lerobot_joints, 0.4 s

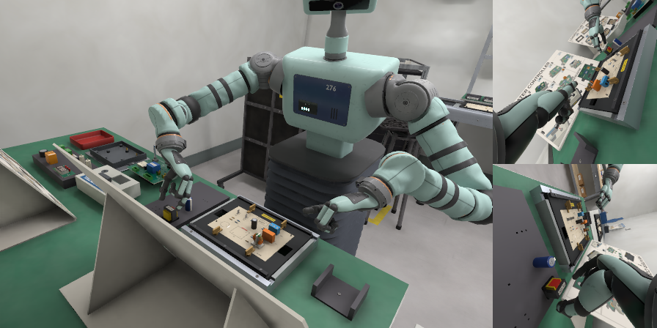R joints 63 39 -37 88 91 -72 -35, 622 -80 60, 47 0 -88, -1 100 0, 28, tips 12 11 105, 13 68 105, 6 36 62. L joints 14 48 -3 133 55 -68 29, 491 245 66, 42 -5 -91, -80 45 -39, 0, tips 54 -81 67, 19 -43 63, 4 -43 66. Torso joints 176. Camera 972 413 448, -70 -56 -43, -65 76 7
{"right_j1.pos": 63.2, "right_j2.pos": 39.4, "right_j3.pos": -37.3, "right_j4.pos": 87.7, "right_j5.pos": 90.8, "right_j6.pos": -72.0, "right_j7.pos": -35.4, "right_grip.pos": 35, "right_thumb_x.pos": 12.2, "right_thumb_y.pos": 10.9, "right_thumb_z.pos": 104.7, "right_index_x.pos": 12.5, "right_index_y.pos": 67.6, "right_index_z.pos": 105.5, "right_middle_x.pos": 5.6, "right_middle_y.pos": 36.4, "right_middle_z.pos": 62.5, "left_j1.pos": 13.6, "left_j2.pos": 48.5, "left_j3.pos": -2.9, "left_j4.pos": 132.7, "left_j5.pos": 55.0, "left_j6.pos": -67.9, "left_j7.pos": 28.9, "left_grip.pos": 0, "left_thumb_x.pos": 54.0, "left_thumb_y.pos": -80.8, "left_thumb_z.pos": 67.3, "left_index_x.pos": 18.8, "left_index_y.pos": -42.6, "left_index_z.pos": 62.7, "left_middle_x.pos": 4.2, "left_middle_y.pos": -43.4, "left_middle_z.pos": 65.8, "t1.pos": 176.2}

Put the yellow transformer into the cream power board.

{"right_j1.pos": 61.9, "right_j2.pos": 38.9, "right_j3.pos": -37.4, "right_j4.pos": 87.2, "right_j5.pos": 89.7, "right_j6.pos": -70.7, "right_j7.pos": -36.8, "right_grip.pos": 28, "right_thumb_x.pos": 12.7, "right_thumb_y.pos": 14.4, "right_thumb_z.pos": 104.7, "right_index_x.pos": 13.1, "right_index_y.pos": 64.1, "right_index_z.pos": 105.5, "right_middle_x.pos": 5.6, "right_middle_y.pos": 36.4, "right_middle_z.pos": 62.6, "left_j1.pos": 13.5, "left_j2.pos": 48.5, "left_j3.pos": -2.9, "left_j4.pos": 132.8, "left_j5.pos": 54.9, "left_j6.pos": -67.9, "left_j7.pos": 28.9, "left_grip.pos": 0, "left_thumb_x.pos": 54.0, "left_thumb_y.pos": -80.8, "left_thumb_z.pos": 67.2, "left_index_x.pos": 18.8, "left_index_y.pos": -42.6, "left_index_z.pos": 62.6, "left_middle_x.pos": 4.2, "left_middle_y.pos": -43.5, "left_middle_z.pos": 65.8, "t1.pos": 176.2}
